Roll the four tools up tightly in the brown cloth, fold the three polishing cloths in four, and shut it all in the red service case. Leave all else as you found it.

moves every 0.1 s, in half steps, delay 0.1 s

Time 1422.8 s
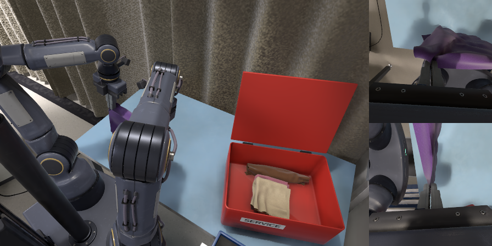C546 R479652385485599498553510584002e485580309 L434646410485599500583512446002e368585388

R480492465 L478494465502500500500
R485494474 L483494474502500500500
R489496482 L489496482
R494498491502498500500
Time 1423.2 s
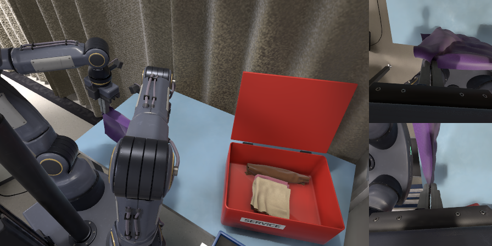C546 R475651380485599499553508584002e486580303 L431645405486599501583512446002e363587387

L499498496
hold
hold
hold
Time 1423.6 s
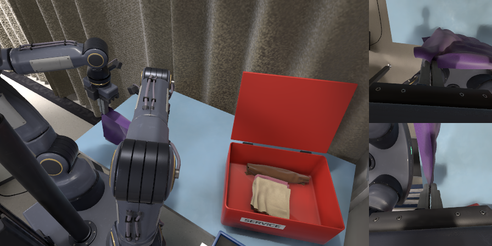C546 R475651379485599500553508585002e486580302 L431645405486599501583512446002e363587387

hold
hold
hold
hold
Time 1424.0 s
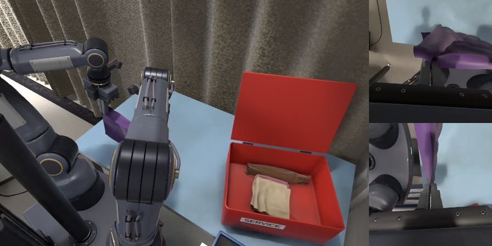C546 R475651379485599500553508585002e486580302 L431645405486599501583512446002e363587387

hold
hold
hold
hold
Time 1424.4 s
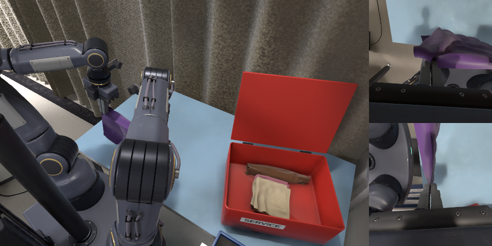C546 R475651379485599500553508585002e486580302 L431645405486599501583512446002e363587387

hold
hold
hold
hold
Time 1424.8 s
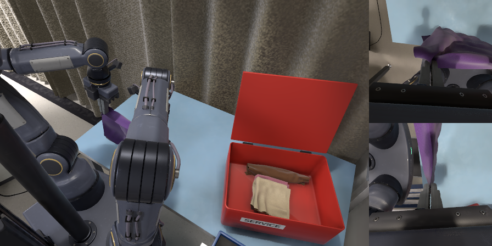C546 R475651379485599500553508585002e486580302 L431645405486599501583512446002e363587387

hold
hold
hold
hold
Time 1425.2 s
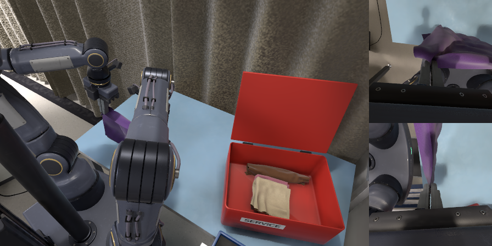C546 R475651379485599500553508585002e486580302 L431645405486599501583512446002e363587387

hold
hold
hold
hold
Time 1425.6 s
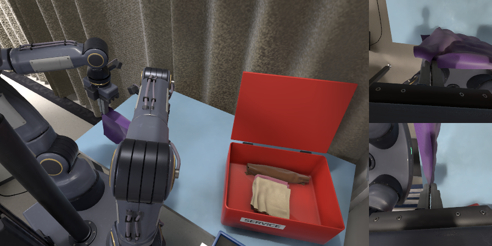C546 R475651379485599500553508585002e486580302 L431645405486599501583512446002e363587387

hold
hold
hold
hold
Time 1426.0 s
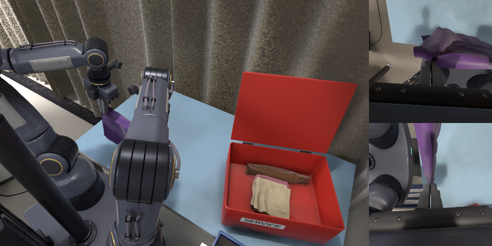C546 R475651379485599500553508585002e486580302 L431645405486599501583512446002e363587387

hold
hold
hold
hold
hold
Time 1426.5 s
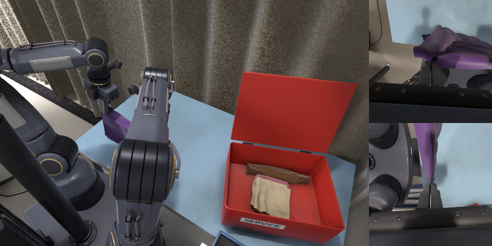C546 R475651379485599500553508585002e486580302 L431645405486599501583512446002e363587387

hold
hold
hold
hold
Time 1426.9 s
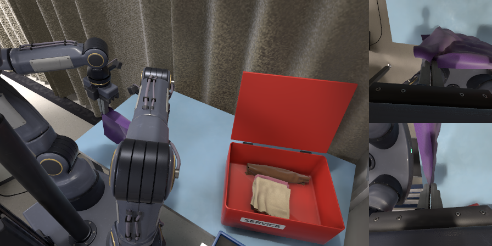C546 R475651379485599500553508585002e486580302 L431645405486599501583512446002e363587387

hold
B498500500
B488500500
B472500500
B458500500
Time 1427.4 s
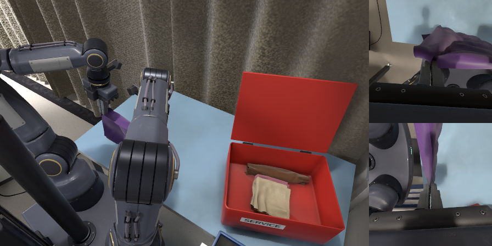C546 R473651377485599500553508585002e483580298 L428645402485599500583512446002e359587383

B452500500
B457500500
B471500500
hold
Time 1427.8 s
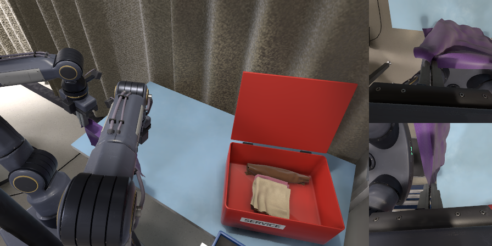C546 R460650362486599501553507585002e472580285 L416644387486599501583512446002e349587370

hold
hold
hold
hold
